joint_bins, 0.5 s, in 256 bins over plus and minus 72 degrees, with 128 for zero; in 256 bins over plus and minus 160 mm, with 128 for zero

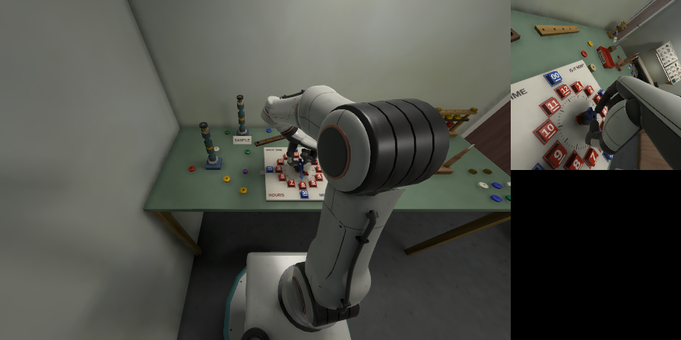R joints -10 12 109 -65 90 70, 522 -49 842, -26 -5 -96, 24 -97 -2, 10, tips 24 44 155, 25 87 157, 9 64 89, -14 61 80, -31 59 72. Torso joints 347. Base. Head 0 50. Camera 18 157 1410, 64 0 -77, 0 -100 0

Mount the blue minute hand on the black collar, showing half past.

128 128 128 128 127 129 0 128 128 128 128 126 128 128 128 128 128 128 128 128 128 128 128 128 128 128 128 128
